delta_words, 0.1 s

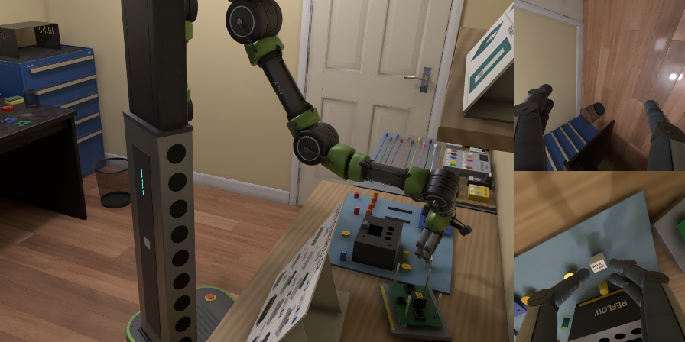R 492 719 1091, -9 100 3, -67 -3 -74, 27, tips 0 -22 145, 12 21 146, -12 21 146. L -416 798 2118, 18 74 65, -26 67 -69, 126, tips 0 75 145, 12 -74 147, -12 -74 147. Base. Camera 1620, 1 41 91, 100 -3 0

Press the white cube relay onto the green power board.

R right 1 down 12 near 1 tipaway 0 close 1t500500500i500500500m500500500 L right 0 B500500500
